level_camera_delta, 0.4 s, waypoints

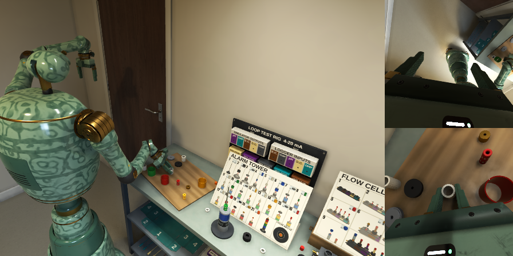R -93 910 1157, 66 75 -9, -14 0 -99, 28. L -650 436 1467, 0 100 0, 92 0 -40, 110. Base. Camera 943, 2 46 89, 100 -4 0

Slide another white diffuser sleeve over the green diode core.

R501464500500500500496
